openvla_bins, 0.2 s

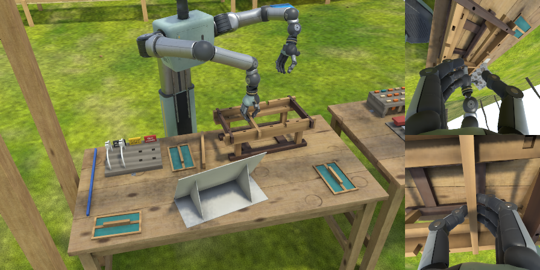R 264 -101 1927, 1 82 58, -97 15 -20, 10, tips 0 -15 144, 23 13 146, 0 13 146, -23 12 146. L 467 -364 1943, -20 98 6, 59 17 -79, 33, tips 0 27 145, 23 -25 146, 0 -24 146, -23 -25 147. Base. Camera 1251, -6 -81 -59

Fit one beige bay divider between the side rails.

128 128 128 128 128 128 0 128 113 137 128 137 133 128 137 133 128 138 134 128 128 128 128 128 128 68 128 128 128 128 128 128 128 128 128 128 128 128 128 128 128
